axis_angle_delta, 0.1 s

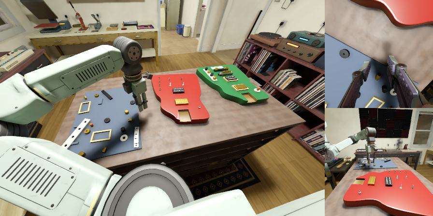R 614 -1 87, 0 0 -100, -87 -49 0, 38. Base. Head -14 48. Camera 232 -19 466, 65 -16 -74, -24 -97 0

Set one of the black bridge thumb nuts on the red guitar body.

position: 0.0 5.6 0.0; rotation: 0.01 -0.01 1.00 10.0; gripper: 3.7
base: 0.0 0.0 0.0
head: 0.1 0.0
